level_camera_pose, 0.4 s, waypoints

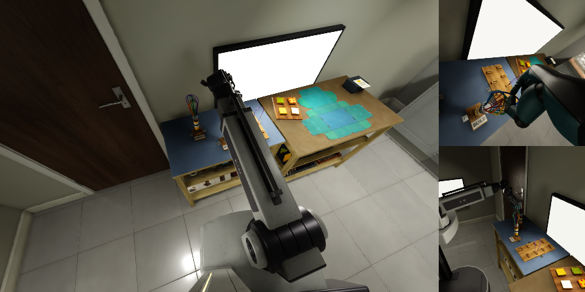R 46 581 619, -4 100 -3, 61 4 79, 0, tips 17 39 104, 20 53 103, 7 34 79, -8 30 72, -17 31 64. Base. Camera 892, 0 84 55, 100 0 0
R512645405496600497561504579000t500500500i500500500m500500500r500500500l500500500 B500500500

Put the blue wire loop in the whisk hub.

R512647405496600498564504577000t500501498i501497498r500500499l501500501
